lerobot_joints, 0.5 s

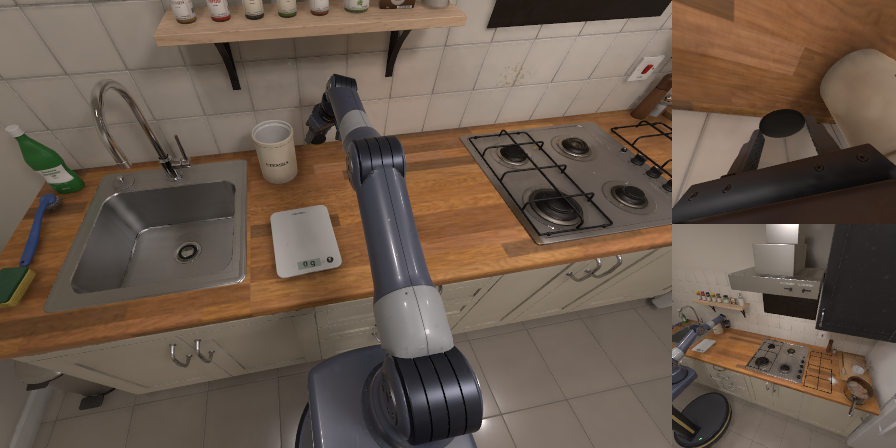R joints 0 77 14 18 65 -38, 837 62 97, 41 28 -87, -56 83 0, 61. Torso joints 566. Base. Head -10 52. Camera 17 141 675, 61 -11 -79, -17 -99 0
{"j1.pos": 0.2, "j2.pos": 76.8, "j3.pos": 13.6, "j4.pos": 18.3, "j5.pos": 65.2, "j6.pos": -38.3, "grip.pos": 55, "t1.pos": 566.3, "forward.pos": 0.0, "left.pos": 0.0, "turn_left.pos": 0.0, "pan.pos": -9.9, "tilt.pos": 51.9}

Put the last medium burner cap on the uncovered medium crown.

{"j1.pos": 0.2, "j2.pos": 76.7, "j3.pos": 13.7, "j4.pos": 18.4, "j5.pos": 65.1, "j6.pos": -38.3, "grip.pos": 45, "t1.pos": 566.4, "forward.pos": 0.0, "left.pos": -30.2, "turn_left.pos": 0.0, "pan.pos": -9.9, "tilt.pos": 51.9}
